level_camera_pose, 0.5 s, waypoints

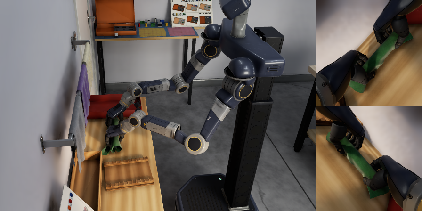R -222 1042 1386, -8 99 -10, -87 -11 -47, 16, tips 18 31 123, 20 66 125, 3 58 125, -13 54 122, -28 56 109. L -208 1042 1268, -9 99 8, 96 11 -26, 16, tips 20 -32 123, 21 -67 126, 3 -58 125, -12 -55 122, -27 -56 109. Base. Camera 1057, 1 54 84, 100 -1 0
R445760596492599490413489453016t500500500i500500500m500500500r500500500l500500500 L448761567491599508596511474016t500500500i500500500m500500500r500500500l500500500 B500500500

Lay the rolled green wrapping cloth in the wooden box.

R444760597493599490413489453001t500527490i500482494m501489495 L448760567490599508596511473001t499473489i498521493m501512495r500501499l500499500
